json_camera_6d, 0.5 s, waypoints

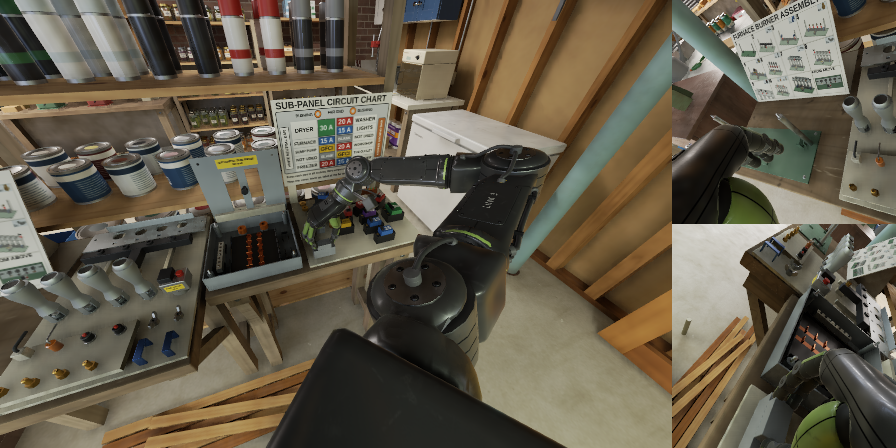R -35 50 639, -1 77 64, -95 19 -25, 34, tips 15 23 124, 23 72 125, 6 72 125, -10 41 58, -21 40 53. L -551 122 181, 0 77 64, 88 31 -37, 96, tips 15 12 123, 21 -106 124, 4 -106 125, -13 -107 122, -28 -104 102. Base. Head -61 40. Camera 1355, 0 -77 -64
{"right": {"position": [-0.035, 0.050, 0.639], "rotation": [0.312, 0.607, -0.730, -0.950, 0.188, -0.250], "gripper": 0.034, "thumb": [0.015, 0.023, 0.124], "index": [0.023, 0.072, 0.125], "middle": [0.006, 0.072, 0.125], "ring": [-0.010, 0.041, 0.058], "little": [-0.021, 0.040, 0.053]}, "left": {"position": [-0.551, 0.122, 0.181], "rotation": [0.483, -0.563, 0.671, 0.876, 0.309, -0.371], "gripper": 0.096, "thumb": [0.015, 0.012, 0.123], "index": [0.021, -0.106, 0.124], "middle": [0.004, -0.106, 0.125], "ring": [-0.013, -0.107, 0.122], "little": [-0.028, -0.104, 0.102]}, "base": [0.000, 0.000, 0.000], "head": [-1.066, 0.697]}

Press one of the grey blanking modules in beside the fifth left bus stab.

{"right": {"position": [-0.076, -0.007, 0.583], "rotation": [0.313, 0.606, -0.731, -0.950, 0.194, -0.245], "gripper": 0.019, "thumb": [0.018, 0.054, 0.114], "index": [0.022, 0.055, 0.121], "middle": [0.005, 0.056, 0.120], "ring": [-0.011, 0.042, 0.056], "little": [-0.021, 0.041, 0.051]}, "left": {"position": [-0.550, 0.122, 0.180], "rotation": [0.483, -0.564, 0.670, 0.876, 0.309, -0.371], "gripper": 0.096, "thumb": [0.015, 0.012, 0.123], "index": [0.021, -0.106, 0.124], "middle": [0.004, -0.106, 0.125], "ring": [-0.013, -0.107, 0.122], "little": [-0.028, -0.104, 0.102]}, "base": [0.000, 0.000, 0.000], "head": [-1.066, 0.697]}
